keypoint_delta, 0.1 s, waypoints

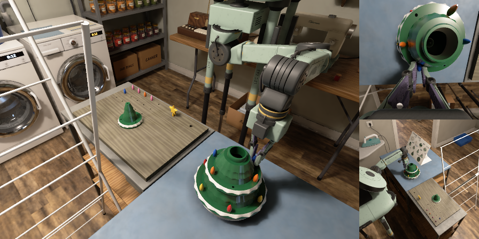R 218 449 394, 0 100 0, -71 0 71, 11. Base. Camera 591, 0 63 77, 100 -1 0

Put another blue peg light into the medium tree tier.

R500501500507500493493500507 B500500500
